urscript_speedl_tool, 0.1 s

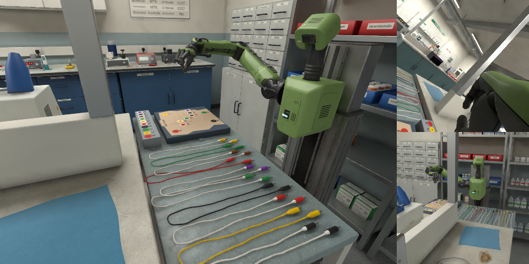R -74 157 946, -31 77 -55, -18 -62 -77, 5, tips 17 32 106, 18 62 107, 6 44 75, -10 40 66. Base. Camera 411, 0 45 89, 100 -1 0

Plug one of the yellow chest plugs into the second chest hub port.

speedl(in_tool([0.082, -0.072, 0.098, 0.42, 0.38, -0.21]), a=5)
rq_move(240)
set_thumb([0.000, 0.000, 0.000])
set_index([0.000, 0.000, 0.000])
set_middle([0.000, 0.000, 0.000])
set_ring([0.000, 0.000, 0.000])
set_base([0.000, 0.000, 0.00])
